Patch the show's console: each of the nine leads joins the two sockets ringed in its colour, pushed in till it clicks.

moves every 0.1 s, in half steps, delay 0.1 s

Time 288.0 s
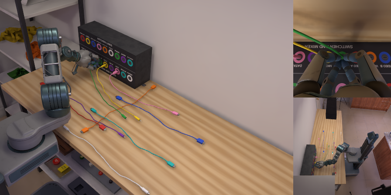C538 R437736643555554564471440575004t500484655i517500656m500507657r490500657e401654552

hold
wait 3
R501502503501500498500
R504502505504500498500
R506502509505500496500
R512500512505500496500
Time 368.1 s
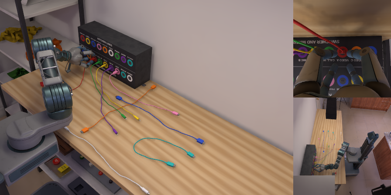C538 R426732649563540567469435569046t500468658i532500657m500534658r468500658e392667554

R488468462476506523500
R501470449476514523500i501500500m500498499r501500500
R518476440480522521500t500501500i499500500
R532482435486530515500i498500499m500498499r501500499
R543488430491536511500t500505499i492500498m500493498r507500498
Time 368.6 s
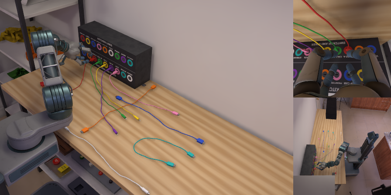C538 R424725638558563551488445583043t500469658i532500658m500531657r469500658e397654546

R548492429493538507500t500502500i497500500m500497500r503500500
R551494428496538507500t500507498i491500497m500491497r510500497
R551494428496538507500t500501500i500500501m500500501r500500501
R551494428496538507500t500504498i495500498m500495498r505500498
R550494430496538507500t500498501i503500502m500504502r497500502e521498489
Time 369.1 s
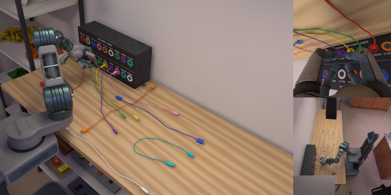C538 R436723618565571527520449584030t500475656i524500656m500524656r476500656e401649542

R551494428498538508500t500503500i496500499m500496499r504500499
R551494428498538508500t500499502i501500502m500501502r498500502
R549496427498536508500t500504498i493500497m500493497r507500497
R548500429499536506500t500499500i502500501m500502501r498500501
R551502428499538506500i502500501m500502501r498500501
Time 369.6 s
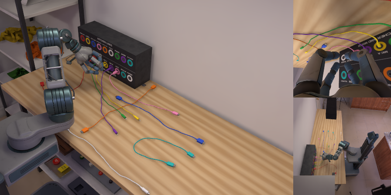C538 R449721598565576504550454573027t500476657i523500657m500523656r477500656e407647537

R550504430500538507500
R550506430500536507500t500499501
R549506427500536507500
R549508427502536508500
R548512429502536508500
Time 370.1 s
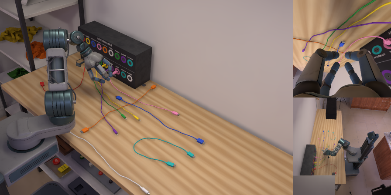C538 R462722578558580483574457552030t500475657i524500657m500524657r476500657e416645532

R549510427502536508500
R551510428503536507500
R549510427503538507500e540506468
R549510427503536507500
R548512429506536506500
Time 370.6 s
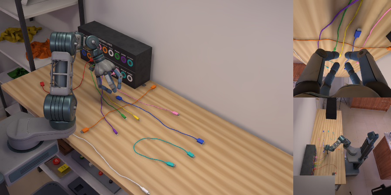C538 R474725558544584468590462522030t500475658i524500657m500524657r476500657e426644524

R546514429506534506500
R540520438504528505500
R533524450502522504500
R520526470502512501500
R508524486
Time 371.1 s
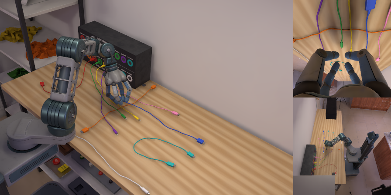C538 R485730541530587461594466495030t500475658i524500657m500524657r476500657e436645515

R502514497
hold
hold
hold
hold
R502512497
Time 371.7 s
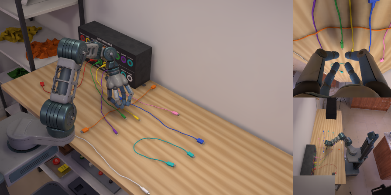C538 R486733539529587461594465493030t500475658i524500657m500524657r476500657e437646514

R505526496500496500500
R506540494500494500500
R506548494500494500500
R504548493
R502542497502496501500
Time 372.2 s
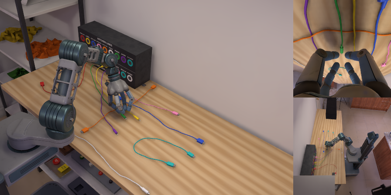C538 R487743537531587462594465497030t500475658i524500657m500524657r476500657e438648514

R500530500502498501500
R500518500
R500508500
hold
hold
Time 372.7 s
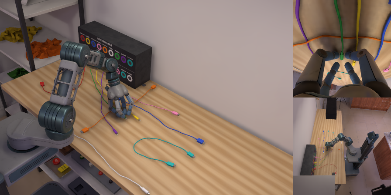C538 R487748537531587463594466498029t500476657i524500657m500524657r476500657e439650515

R500500500
R499498502
R496498502
R495500501
R497500501
hold
Rt500505500i495500500m500496500r505500500
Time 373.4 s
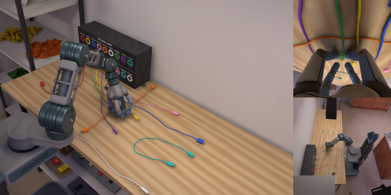C538 R487748538531588463594466498030t500475657i524500657m500524657r476500657e439650515

hold
R500498500t500505500i495500500m500496500r505500500
Rt500505500i495500500m500496500r505500500
Rt500505500i495500500m500496500r505500500
Rt500505500i495500500m500496500r505500500
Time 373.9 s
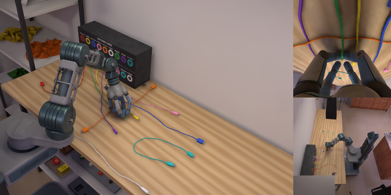C538 R487748538531587463594466498018t500483658i518500657m500519657r482500657e439650515

Rt500505500i495500500m500496500r505500500
Rt500505500i495500500m500496500r505500500
Rt500506500i494500500m500496500r505500500
Rt500501499i493500499m500495500r505500500
Ri497500499m500495500r506500500
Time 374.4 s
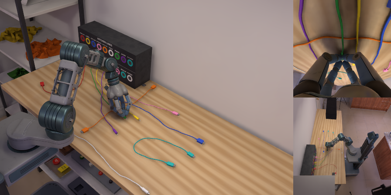C538 R487748538531588463594466498007t500487659i514500659m500514657r488500658e439650515

Ri498500498m500495500r506500499
Rm500494499
Rt500504498i492500497m500494497r508500496
Rt500511495i482500491m500484491r518500490
Rt500517490i473500483m500475483r527500482
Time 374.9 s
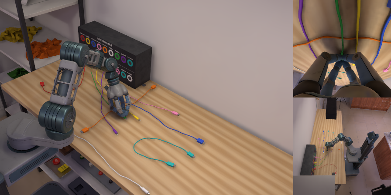C538 R487748538531588463594466498006t500486658i513500659m500511659r490500659e439650515

Ri473500483
R500502500t500512493i481500489m500484490r517500489
Rt500510495i484500491m500488493r514500492
Rt500511495i482500491m500486492r515500491
Rt500513494i480500489m500483490r518500489
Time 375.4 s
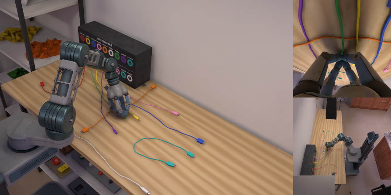C538 R487748538531588463594466497005t500486658i513500659m500510658r492500658e439650515

Rt500514492i477500487m500481488r521500487
Rt500516491i475500484m500478486r524500485
Rt500518489i472500482m500476484r526500482
Rt500519488i470500480m500474482r528500480
hold
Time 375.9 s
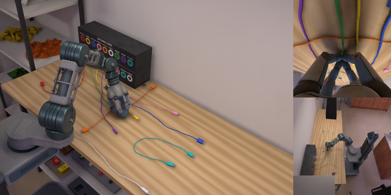C538 R487748538531588463594466497004t500487658i513500659m500510657r492500658e439650515

Rt500519489
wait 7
R500494500
R500482500
R500466500t500514492i477500486m500481488r521500487
R499452502t500510495i484500491m500488493r514500492
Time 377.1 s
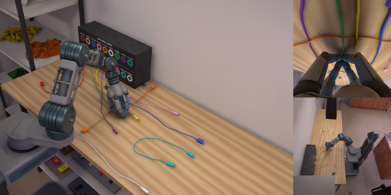C538 R487746538531588463594466497004t500487658i513500659m500510657r492500658e438649514

R493440512500492500500
R487436525500480500500t500511495i482500490m500486492r515500491
R481448538498470499500t500513493i480500488m500483490r518500489
R480464544498466499500t500514492i477500486m500480488r521500486
R478476547498464499500t500516491i475500484m500478486r523500485e478496501
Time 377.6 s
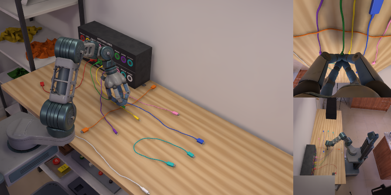C538 R485733541534588466594466506005t500486658i513500659m500511657r492500658e434643512

R476480546500464500500t500511494i482500490m500486492r516500491e480496497
R476482546500464500500t500510495i484500491m500487493r514500492e482494498
R477482549500462500500e484494495
R477484549500462500500m500487493
R479484546500464500500t500511495i483500491m500486492r516500491
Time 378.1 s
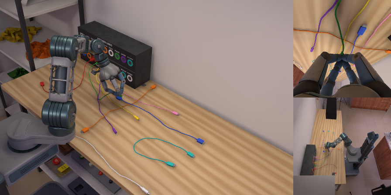C538 R479726556544587481585466541005t500486658i513500659m500511657r492500658e429642511

R478484547500464500500t500510495i484500491m500487493r514500492
R477482549500462500500
R476480546500462500500
R478482547502464501500
R478484547502464501500
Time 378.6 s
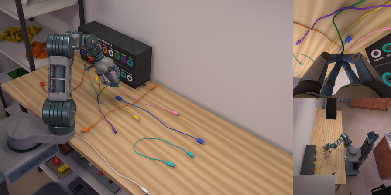C538 R473721569548587497566466567005t500486658i513500659m500511658r492500658e426640511

R478482547500462500500
R478482547500462500500
R478482547500464500500t500511495i483500491m500486492r516500491
R478482547502464501500t500510495i484500492m500487493r514500492
R478482547502462501500
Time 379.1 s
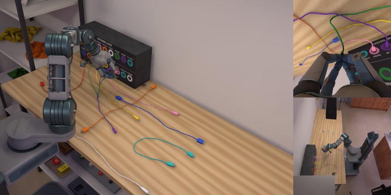C538 R467717583547588513540466585005t500486658i513500659m500511657r492500658e425639510

R479482546500462500500i484500491
R478482547500462500500
R479482550502462501500
R481482550502464501500
R487482553500464500500t500511494i483500490m500486492r516500491
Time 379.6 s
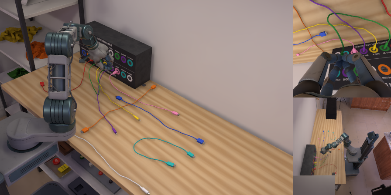C538 R461712596539588528508466594005t500486658i513500659m500511658r492500658e425638511

R492484559500466500500t500510495i484500491m500487493r514500492
R507490558502476501500
R523494551503486499500t500511494i483500490m500486492r516500491
R524498538t500513493i480500488m500483490r518500489
R519500523t500510495i484500491m500487493r514500492
